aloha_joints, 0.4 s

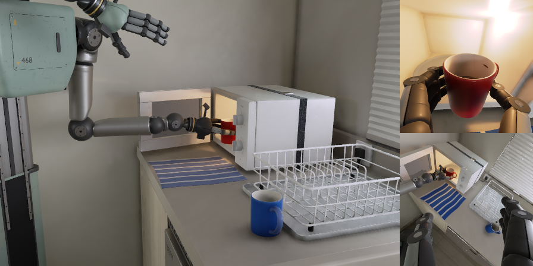R joints 154 32 -139 130 -1 6 -166, 469 52 463, 31 76 -57, 93 -11 35, 126, tips 0 -75 145, 23 74 147, 0 74 147, -23 74 147. L joints -10 -3 40 106 -2 -17 94, 489 613 113, 76 63 -19, 64 -77 0, 70, tips 0 48 145, 23 -40 146, 0 -40 147, -23 -40 147. Torso joints 898. Camera 1093 -802 466, -45 86 -23, 88 47 1
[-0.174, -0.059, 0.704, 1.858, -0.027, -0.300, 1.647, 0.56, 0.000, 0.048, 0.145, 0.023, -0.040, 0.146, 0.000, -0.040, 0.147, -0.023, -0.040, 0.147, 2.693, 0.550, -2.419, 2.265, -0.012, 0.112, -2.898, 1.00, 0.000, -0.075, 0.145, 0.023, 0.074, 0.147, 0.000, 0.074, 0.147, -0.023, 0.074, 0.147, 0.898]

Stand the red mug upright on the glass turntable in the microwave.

[-0.044, 0.054, 0.719, 1.685, 0.017, -0.295, 1.646, 0.44, 0.000, 0.012, 0.137, 0.023, -0.018, 0.143, 0.000, -0.018, 0.143, -0.023, -0.018, 0.143, 2.695, 0.552, -2.419, 2.268, -0.013, 0.112, -2.898, 1.00, 0.000, -0.075, 0.145, 0.023, 0.074, 0.147, 0.000, 0.074, 0.147, -0.023, 0.074, 0.147, 0.898]
